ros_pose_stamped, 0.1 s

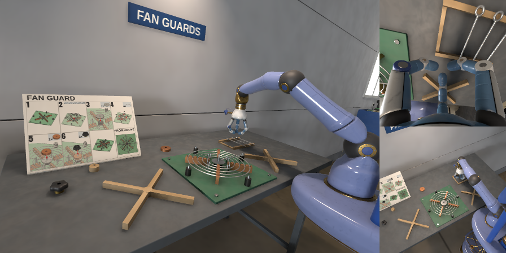R 618 6 93, -2 0 -100, -31 -95 1, 20, tips 0 -18 132, 16 9 133, -16 9 132. Base. Camera -95 904 395, 77 -59 -25, -58 -81 10
pose: {position: {x: 0.6184, y: 0.0058, z: 0.0930}, orientation: {x: 0.988, y: -0.157, z: -0.011, w: 0.002}}
gripper: {position: 0.0201}
thumb: {thumb_x: 0.0000, thumb_y: -0.0178, thumb_z: 0.1324}
index: {index_x: 0.0158, index_y: 0.0092, index_z: 0.1325}
middle: {middle_x: -0.0156, middle_y: 0.0089, middle_z: 0.1325}
base: {forward: 0.0000, left: 0.0000, turn_left: 0.000}

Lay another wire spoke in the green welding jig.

pose: {position: {x: 0.6444, y: -0.0248, z: 0.0898}, orientation: {x: 0.999, y: -0.035, z: -0.006, w: -0.004}}
thumb: {thumb_x: 0.0000, thumb_y: -0.0180, thumb_z: 0.1324}
index: {index_x: 0.0159, index_y: 0.0093, index_z: 0.1324}
middle: {middle_x: -0.0157, middle_y: 0.0089, middle_z: 0.1324}
base: {forward: 0.0000, left: -0.0001, turn_left: 0.000}
